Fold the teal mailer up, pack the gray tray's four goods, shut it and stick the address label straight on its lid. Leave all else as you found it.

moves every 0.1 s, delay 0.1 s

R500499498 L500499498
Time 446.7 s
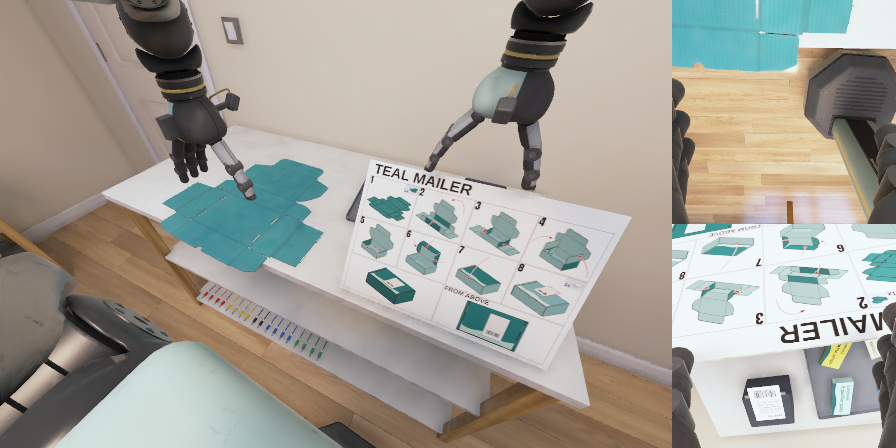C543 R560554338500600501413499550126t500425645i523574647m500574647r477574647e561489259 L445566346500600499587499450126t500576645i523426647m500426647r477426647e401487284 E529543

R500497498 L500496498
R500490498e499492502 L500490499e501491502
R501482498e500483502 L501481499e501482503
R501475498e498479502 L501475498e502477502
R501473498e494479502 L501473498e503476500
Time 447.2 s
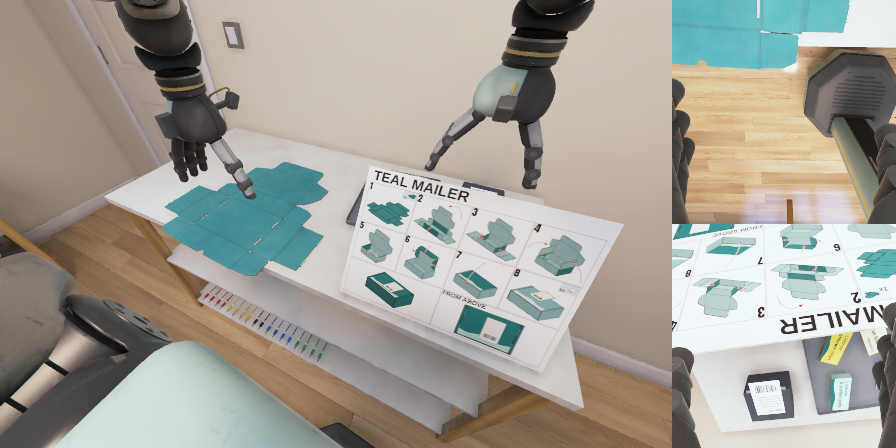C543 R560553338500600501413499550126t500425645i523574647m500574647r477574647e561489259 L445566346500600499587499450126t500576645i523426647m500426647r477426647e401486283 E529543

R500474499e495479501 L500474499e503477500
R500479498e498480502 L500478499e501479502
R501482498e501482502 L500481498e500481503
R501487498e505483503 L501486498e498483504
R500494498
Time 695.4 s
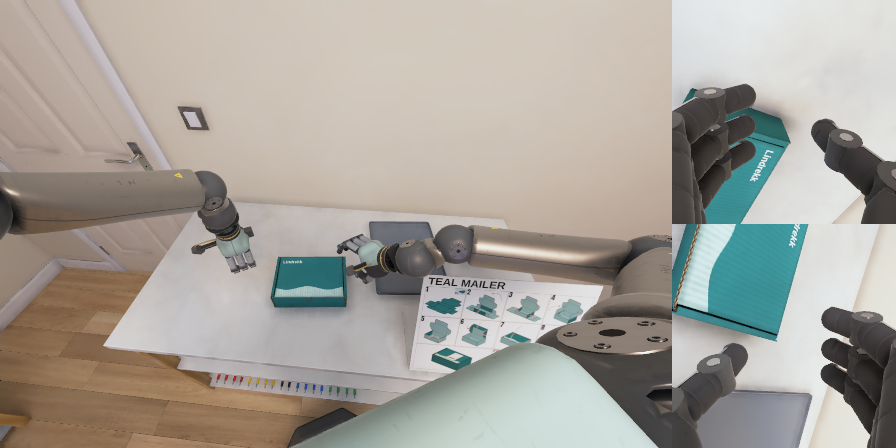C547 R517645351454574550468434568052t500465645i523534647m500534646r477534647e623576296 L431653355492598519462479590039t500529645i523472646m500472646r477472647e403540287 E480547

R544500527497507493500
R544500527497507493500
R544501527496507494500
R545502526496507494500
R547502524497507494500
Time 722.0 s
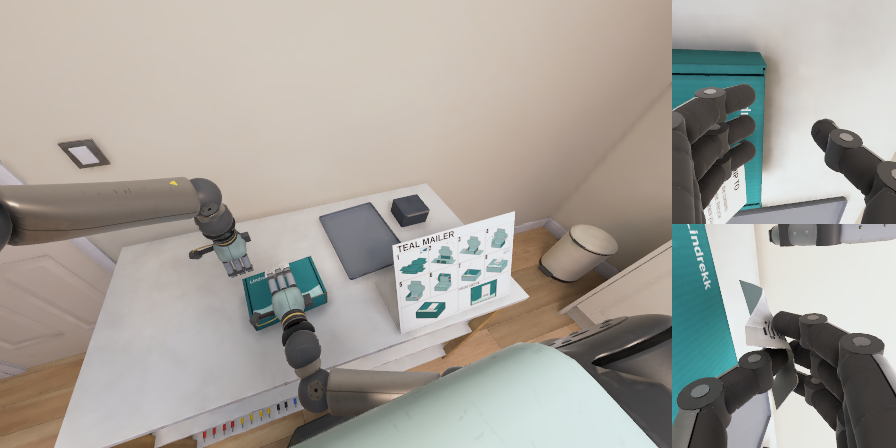C547 R461655341462522590491403521000t500494644i523502646m500508647r477503645e561638266 L428657354492598519462479590039t500529645i523472647m500472646r477472647e401544287 E480547

R500503501499500499500 L502508500
R499511503497500499500e498499506 L504524501
R499517503495500498500 L504528500
R500518500493500497500 L503515500
R502518496491500496500
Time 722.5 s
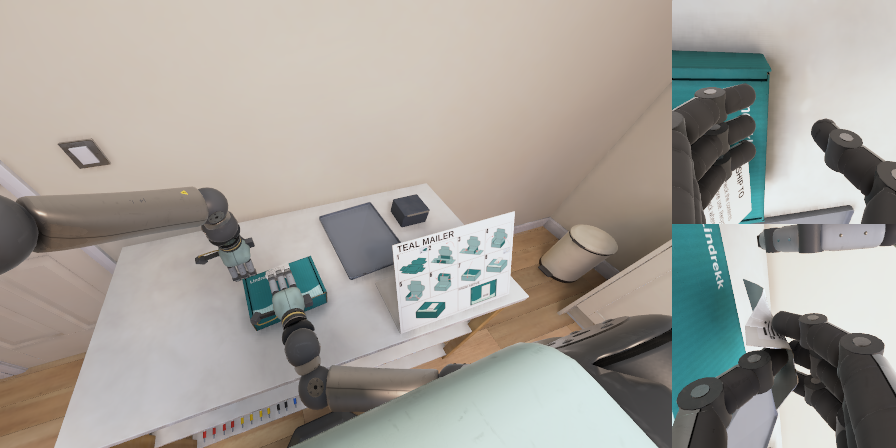C547 R461661342463528589489404526000t500494644i523502646m500508647r477503645e560638266 L430665354492598519462479590039t500529645i523472647m500472646r477472647e403550288 E480547

R503517492490500496500
R503516491490500496500 L500498498
R503517493490499496500
R502514496492500496500
R502506498496500498500
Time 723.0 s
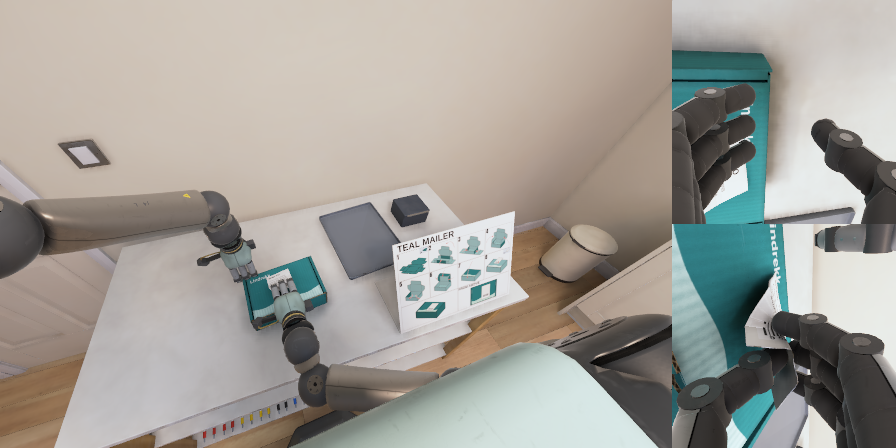C547 R462671339466546582482411543000t500494644i523502646m500508647r477503645e560638265 L430665355492598520462479590039t500529645i523472647m500472646r477472647e403550289 E480547

hold
R501499499
hold
hold
Rm500491497
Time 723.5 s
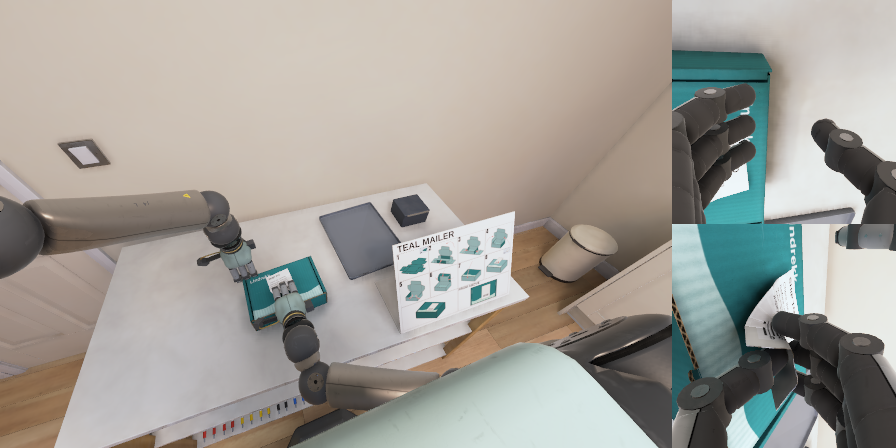C547 R462672338466549581481413545000t500494644i523502646m500508647r477503645e560638265 L430665355492598520462479590039t500529645i523472647m500472646r477472647e403550289 E480547

L501499499
hold
hold
hold
R501499500500502500500
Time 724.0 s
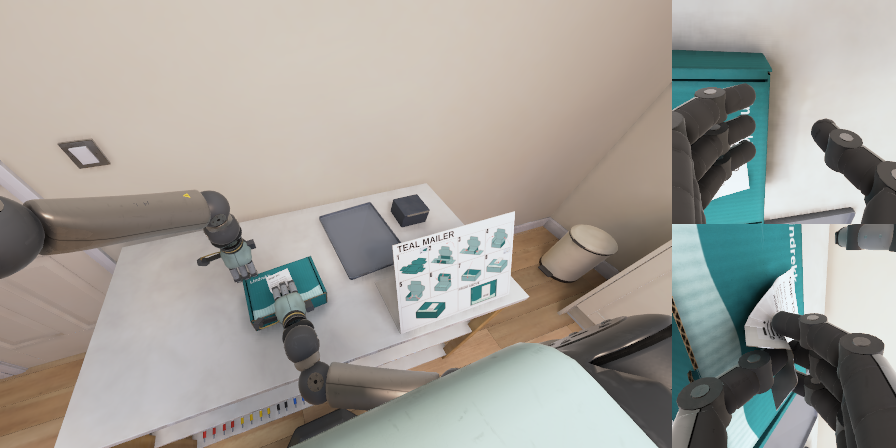C547 R462672338466548581481413545000t500494644i523502646m500508647r477503645e560638265 L430665355492598520462479590039t500529645i523472647m500472646r477472647e403550289 E480547

R502499500500504500500
R502499500500504500500
R502499501500504500500
hold
hold
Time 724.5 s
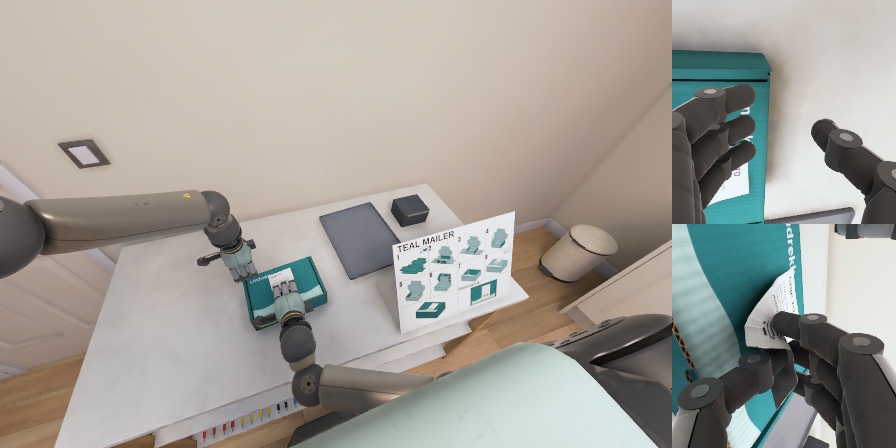C547 R463672339471549582484413546000t500494644i523502646m500508647r477503645e557638263 L430665355492598520462479590039t500529645i523472647m500472646r477472647e403550289 E480547

hold
L521501505
Rt500506498m500491496r500499500 L541503511
L550506513
L545508513
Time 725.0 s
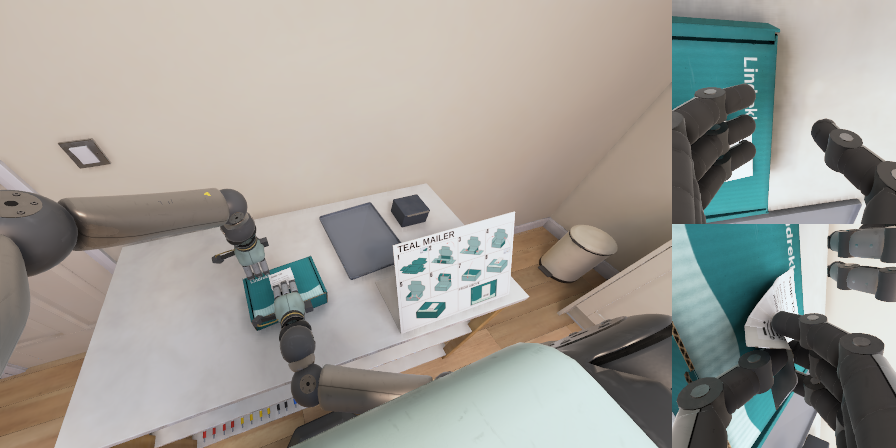C547 R463672339471549583484413546000t500494644i523502646m500508647r477502645e557638263 L443667359492598519462479590039t500529645i523472647m500472646r477472647e414554293 E480547

L529516507
Rt500506497m500490495 L511522502
L500520499
L499513499
L499506499
